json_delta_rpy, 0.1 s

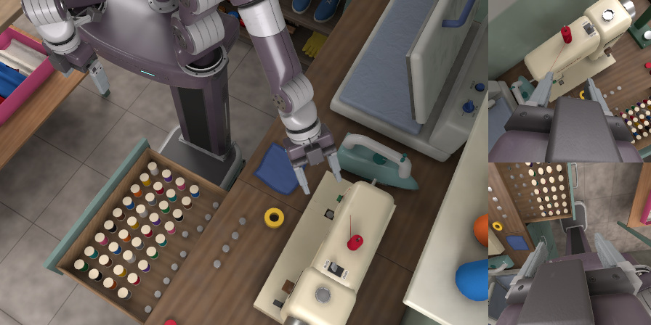R 286 11 1296, 0 0 -100, 0 -100 0, 94. L 258 604 1262, 26 52 -81, 70 -68 -22, 63. Camera 647 612 2099, -38 -19 -91, -46 89 0

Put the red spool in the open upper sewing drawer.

{"right": {"position": {"x": 0.4, "y": 0.3, "z": -0.1}}, "left": {"position": {"x": 6.9, "y": 8.8, "z": -1.7}, "rotation": {"roll": 0.6, "pitch": -2.2, "yaw": 2.1}, "grip": 0.62}}
